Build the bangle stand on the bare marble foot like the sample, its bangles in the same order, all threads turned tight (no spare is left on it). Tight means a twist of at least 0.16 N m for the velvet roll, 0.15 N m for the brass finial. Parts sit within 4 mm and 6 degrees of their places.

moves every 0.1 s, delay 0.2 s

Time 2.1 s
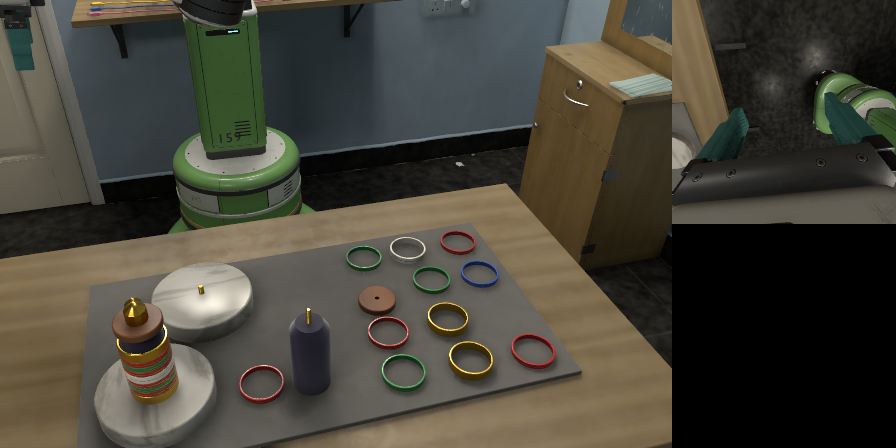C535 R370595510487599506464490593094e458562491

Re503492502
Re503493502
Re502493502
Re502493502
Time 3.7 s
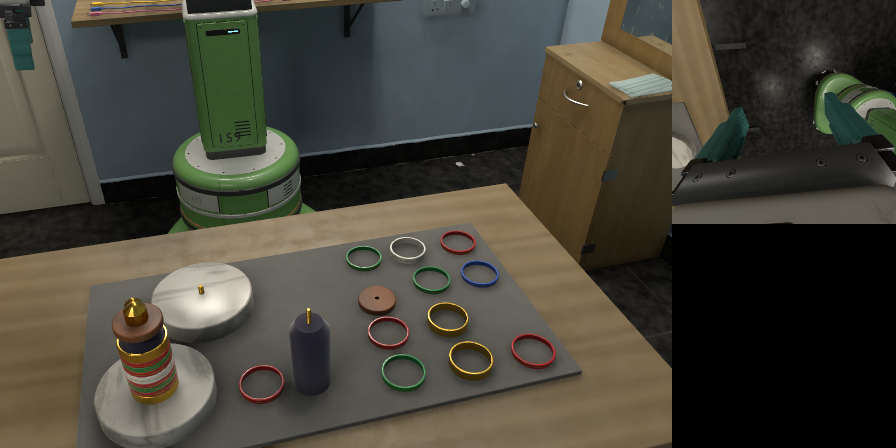C535 R370595510487599505464490593094e462551494

hold
hold
hold
hold
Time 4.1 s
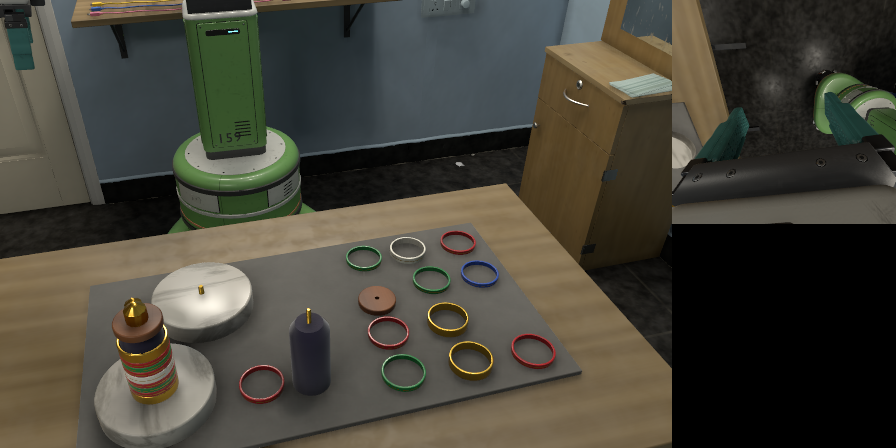C535 R370595510487599506464490593094e462550494

hold
R500499500 B503502500
B509505500
B515508500
B520511500
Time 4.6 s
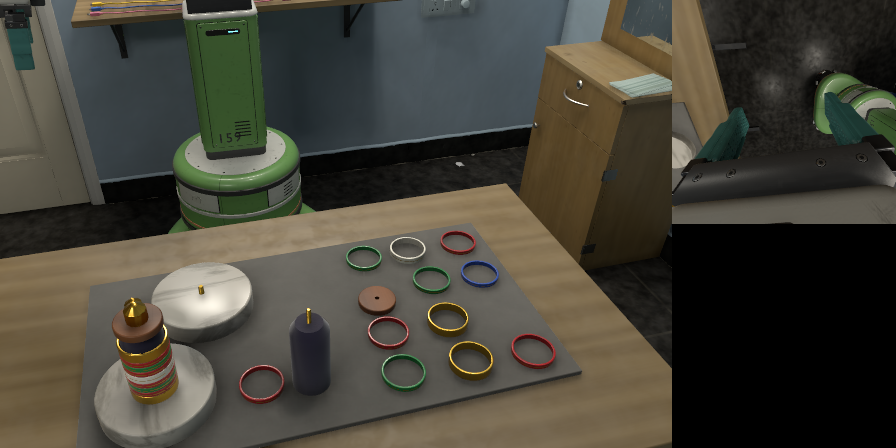C535 R371595509487599505464490593094e463550493

B524513500
B529516500
B532518500
B534519500
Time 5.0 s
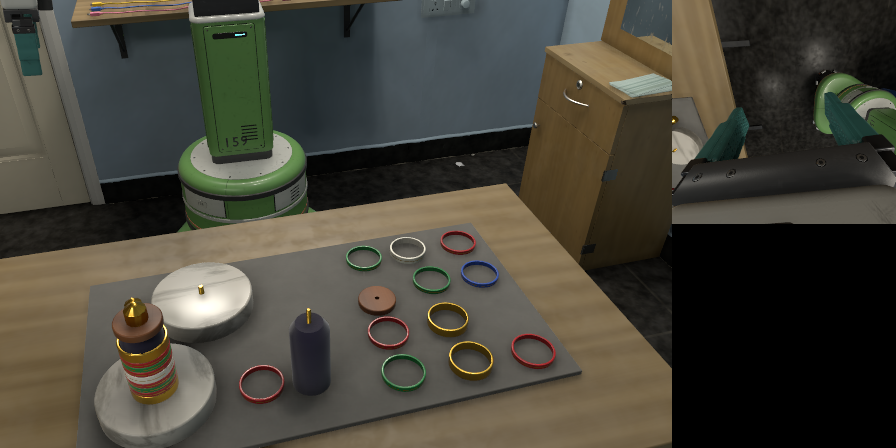C535 R377595502487599505464490593094e468550487

B536520500
B537520500
B536520500
B535519500
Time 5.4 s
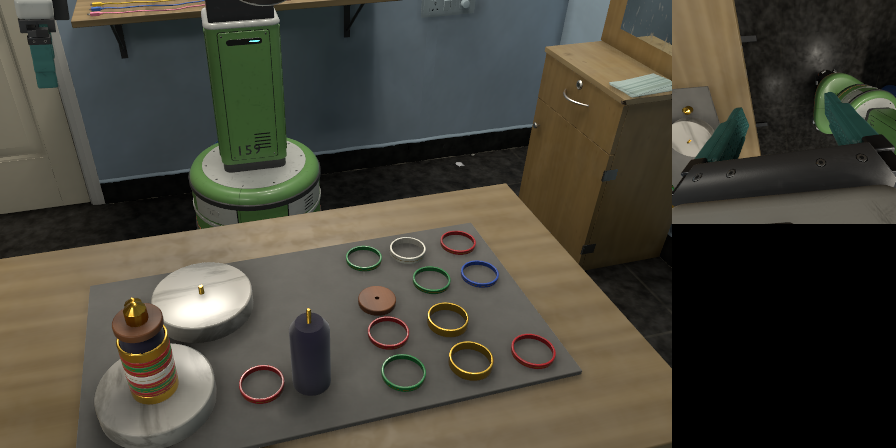C535 R389595488487599505464490593094e483550470

B533518500
B529516500
B525514500
B521511500
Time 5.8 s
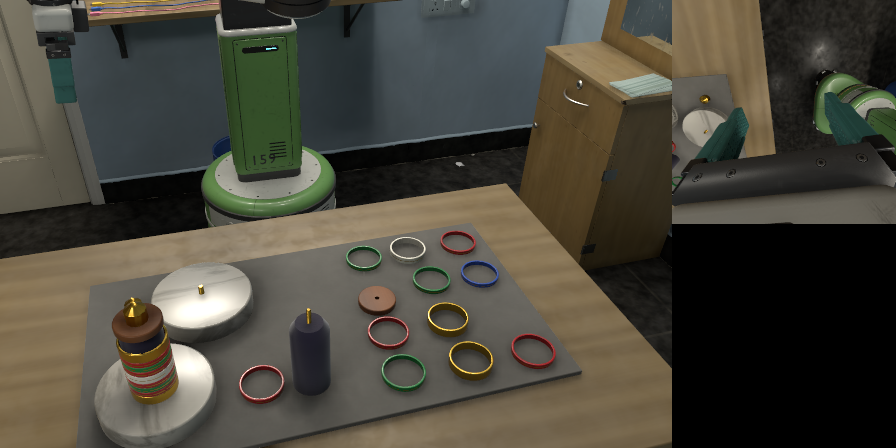C535 R401595474487599506464490593094e494550457

B516508500
B510505500
hold
hold
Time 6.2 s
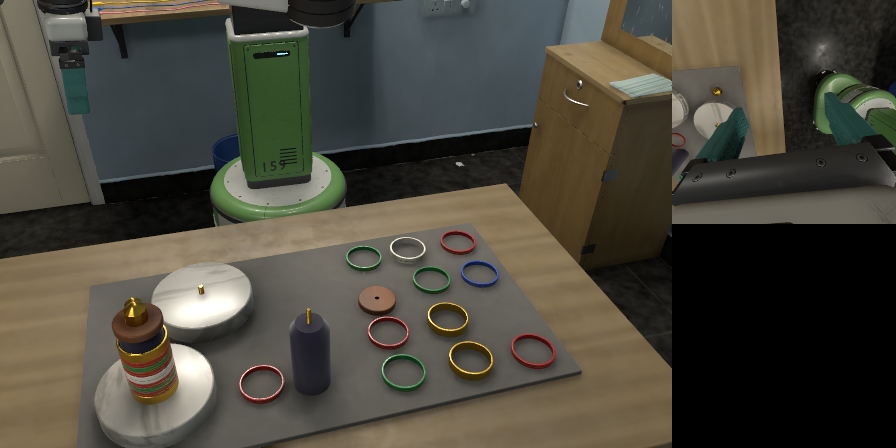C535 R407595467487599506464490593094e499550451

hold
hold
R507502493495495498484
R516505485491489495500
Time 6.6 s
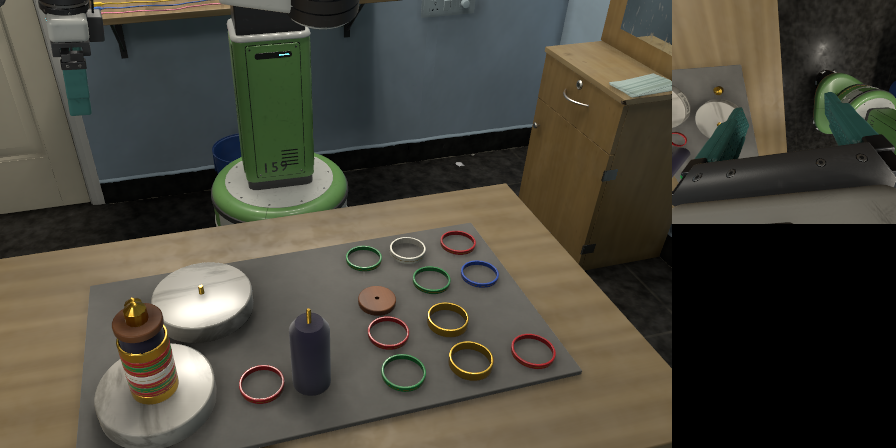C535 R407595467487599506464490593094e499550451

R526508477493482496500
R533510470498477498500
R537512467500473499500
R539513466501472499500
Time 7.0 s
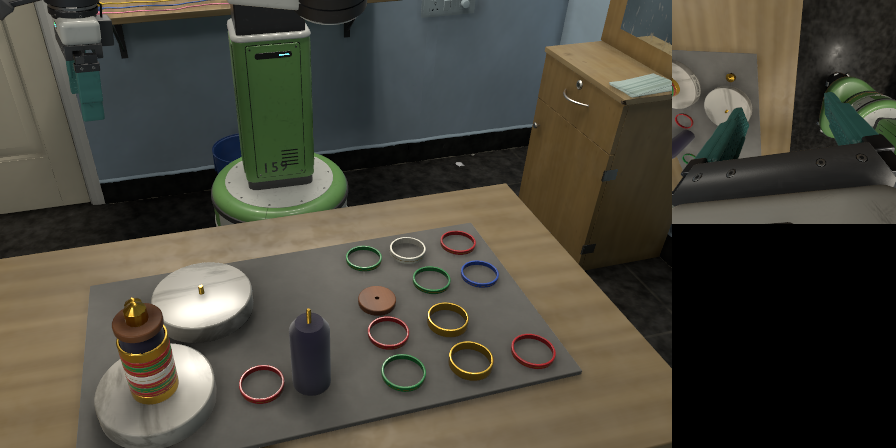C535 R415598459492600495446500584086e507550453

R540513466501472499500
R540513466501471499500
R539513467501471499500
R539513467501472499500
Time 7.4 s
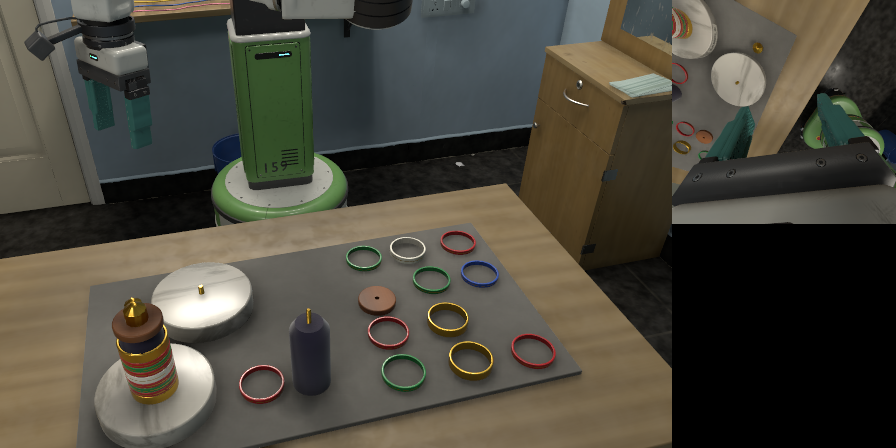C535 R432604444495600494417499555078e521553459

R539512466501472499500e518509514
R539512466501472499500e515511514
R539513467501471500500e513509512
R539513467501471500500e511506510
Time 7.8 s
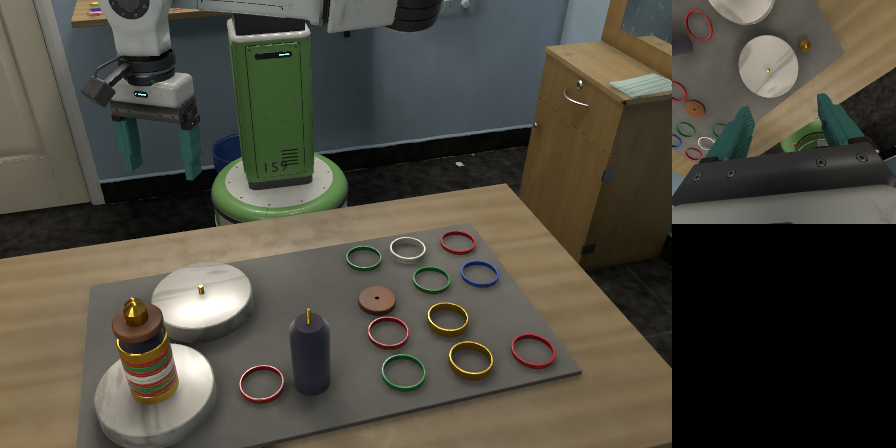C535 R448609430499600495401500516078e529557465

R539512467501472500500e508507509
R539512467501472500500
R538513467501472500500
R538513466500472500500
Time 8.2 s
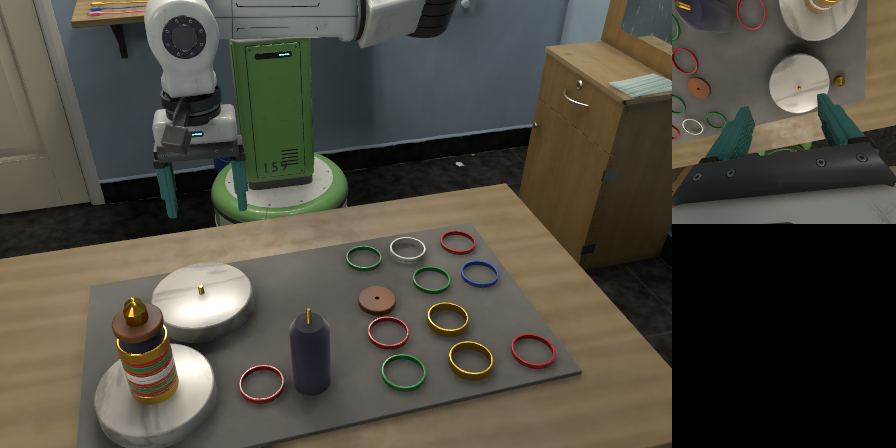C535 R465615415501600497404500473078e533560469

R538513466500472500500
R539512467501472500500
R537511468501473501500
R533511470500475501500
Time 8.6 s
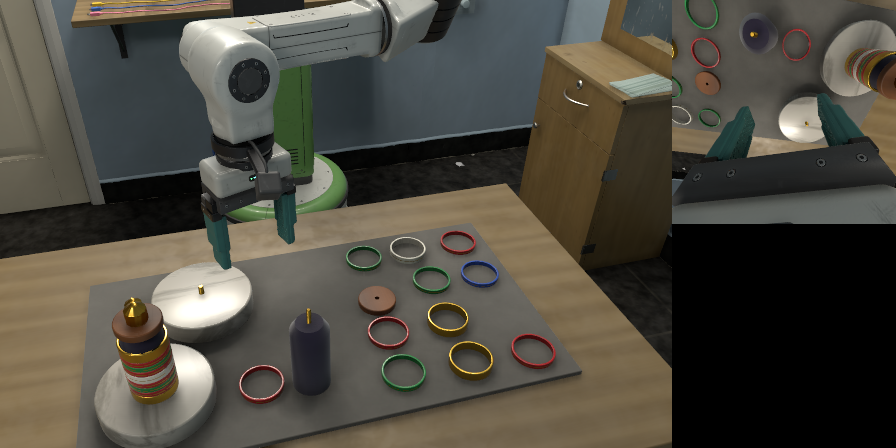C535 R480620402501600499420500440078e533562470

R525508477499480500500
R517505484499487500500
R508502492500494500500
hold
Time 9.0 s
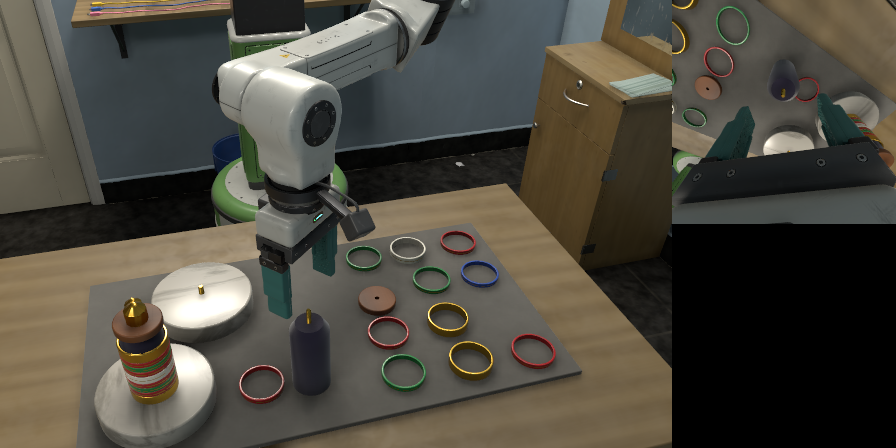C535 R495625389500600500449500414078e529561467

hold
hold
R499507502
R498516503
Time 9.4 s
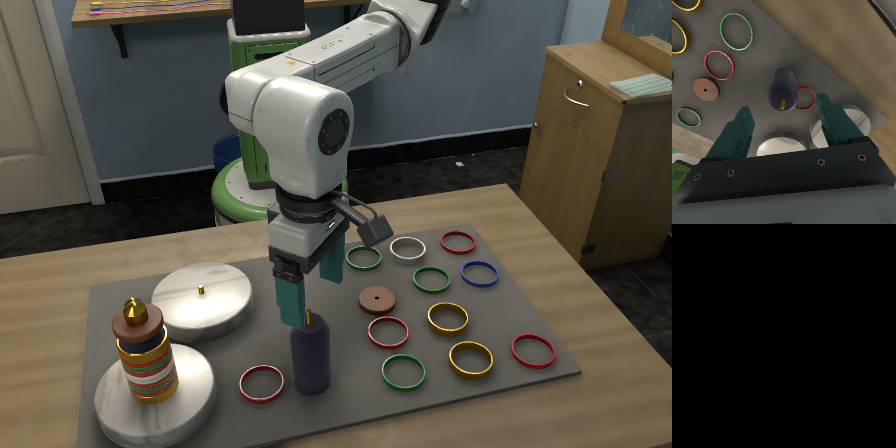C535 R496626388500600500452500412078e529561467

R496527505
R496532505
R497530504499500500500
R499525502
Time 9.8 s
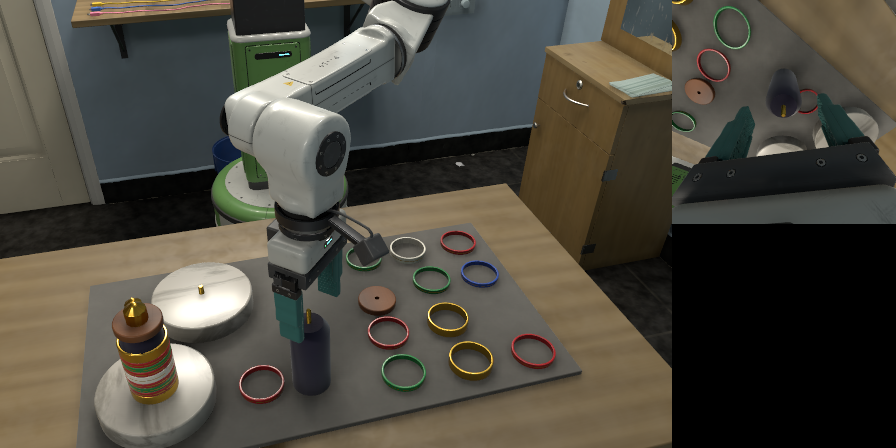C535 R494636389500600500452500412078e527566468

R499521501
R499520500
R500518500
R501515500
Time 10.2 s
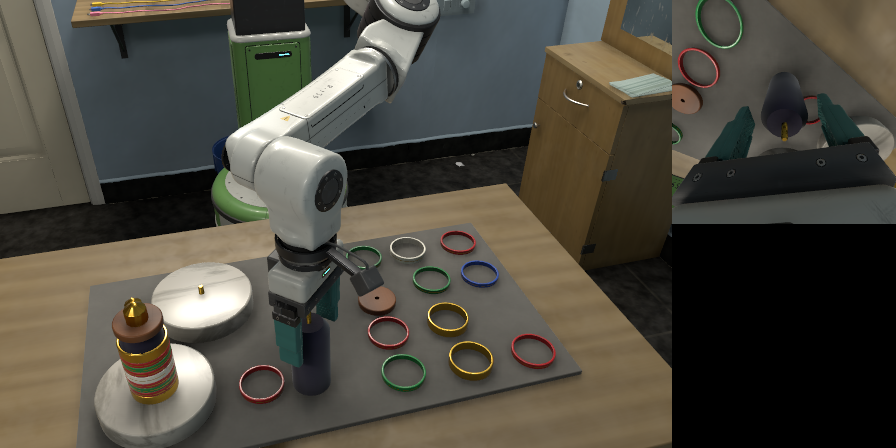C535 R494646390500600500452500412078e524570469

R500508500
R499502500
hold
R500500500500500500460
